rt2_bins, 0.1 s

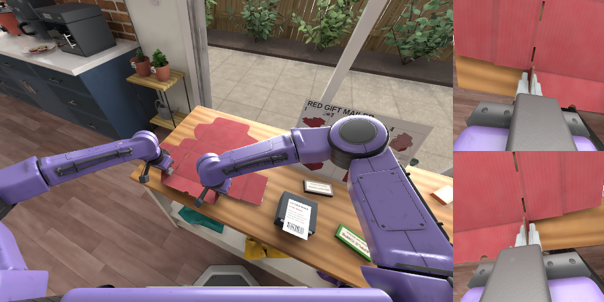R 424 28 48, 17 -8 -98, -38 -92 1, 6. L 517 248 48, 17 -7 -98, -38 -92 0, 6. Base. Head 0 50. Camera 127 1 647, 64 0 -77, 0 -100 0

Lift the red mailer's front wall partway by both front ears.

0 130 121 128 132 141 136 255 122 124 128 131 140 134 255 128 128 128 128 128
